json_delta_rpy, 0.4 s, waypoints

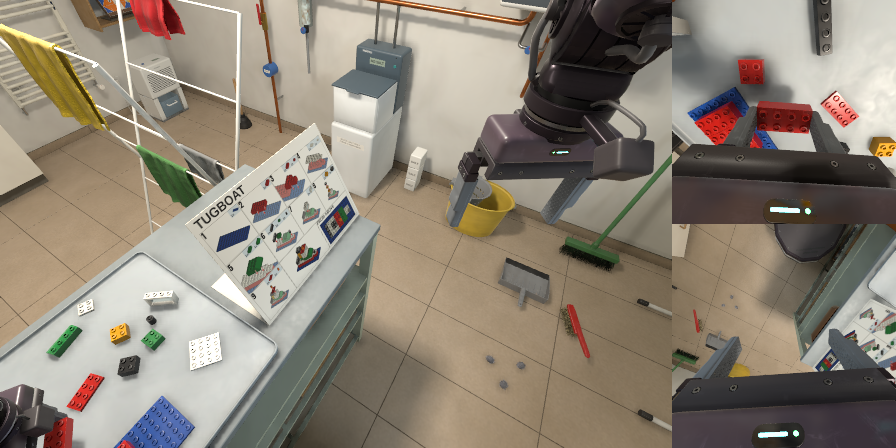R 387 -216 424, 0 0 -100, 0 100 0, 110. L 224 462 72, 0 1 -100, 92 38 1, 62. Base. Camera 132 -1 701, 66 -3 -75, -4 -100 0

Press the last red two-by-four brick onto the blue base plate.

{"right": {"position": {"x": 0.1, "y": -0.2, "z": 0.0}, "rotation": {"roll": 0.1, "pitch": -0.1, "yaw": 0.0}}, "left": {"position": {"x": -0.1, "y": -97.4, "z": -0.8}, "rotation": {"roll": -0.2, "pitch": 0.0, "yaw": 23.5}, "grip": 0.48}}
